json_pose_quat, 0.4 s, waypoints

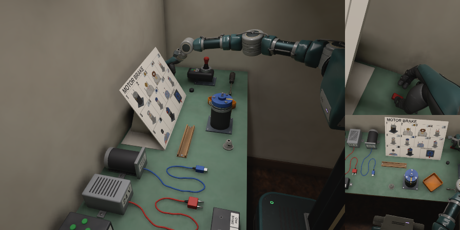R 790 -337 46, 3 18 -98, 98 -21 -1, 26, tips 15 26 124, 23 68 126, 6 67 125, -10 40 66, -21 39 60. Base. Camera 422 813 682, 23 -77 -59, -96 -26 -4
{"arm": {"position": [0.790, -0.337, 0.046], "rotation": [0.059, -0.776, -0.624, -0.068], "gripper": 0.026, "thumb": [0.015, 0.026, 0.124], "index": [0.023, 0.068, 0.126], "middle": [0.006, 0.067, 0.125], "ring": [-0.010, 0.040, 0.066], "little": [-0.021, 0.039, 0.060]}, "base": [0.000, 0.000, 0.000]}

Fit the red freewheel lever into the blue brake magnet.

{"arm": {"position": [0.788, -0.343, 0.019], "thumb": [0.015, 0.027, 0.124], "ring": [-0.010, 0.040, 0.065], "little": [-0.021, 0.039, 0.059]}}
